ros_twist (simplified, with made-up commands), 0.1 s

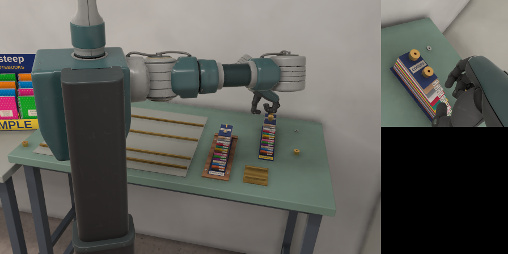R 360 -625 106, 2 0 -100, -8 -100 0, 15, tips 17 26 107, 18 68 108, 6 44 74, -10 40 66, -21 39 59. Base. Camera -854 7 768, 84 -24 -48, -25 -97 4

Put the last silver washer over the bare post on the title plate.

twist: {linear: {x: 0.041, y: -0.225, z: -0.006}, angular: {x: -0.06, y: 0.05, z: 0.56}}
gripper: {position: 0.015}
thumb: {thumb_x: 0.000, thumb_y: 0.000, thumb_z: 0.000}
index: {index_x: 0.000, index_y: 0.000, index_z: 0.000}
middle: {middle_x: 0.000, middle_y: 0.000, middle_z: 0.000}
ring: {ring_x: 0.000, ring_y: 0.000, ring_z: 0.000}
little: {little_x: 0.000, little_y: 0.000, little_z: 0.000}
cmd_vel: {linear: {x: 0.000, y: 0.000}, angular: {z: 0.00}}
